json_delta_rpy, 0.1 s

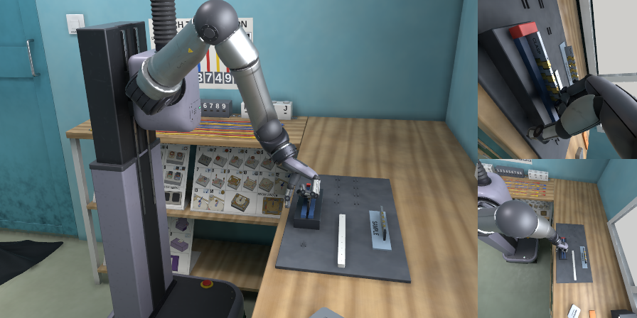R 462 -202 42, 2 -42 -91, 100 3 1, 19, tips 19 -1 105, 16 25 69, 5 37 62, -8 34 55. Base. Camera 565 -1156 537, -25 90 -37, 97 26 -3

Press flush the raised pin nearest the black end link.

{"arm": {"position": {"x": -0.3, "y": 3.5, "z": -0.5}, "grip": 0.26}}
